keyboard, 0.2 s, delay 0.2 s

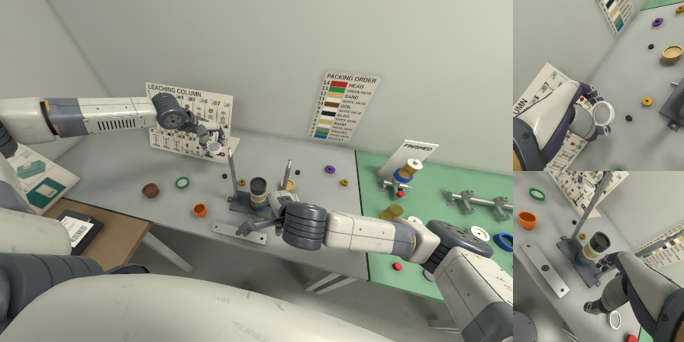R 54 508 234, 0 100 1, -14 -1 99, 77, tips 15 1 124, 24 93 126, 6 93 125, -10 40 66, -21 39 59. L -157 472 497, 0 100 0, -61 0 -79, 47, tips 14 -13 124, 25 -75 126, 6 -76 125, -10 -43 56, -22 -42 51. Base. Head 15 51. Camera 654, 0 78 63, 100 0 0

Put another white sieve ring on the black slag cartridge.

R> d39 f25 w3 x1 L> d40 r13 s18 x15
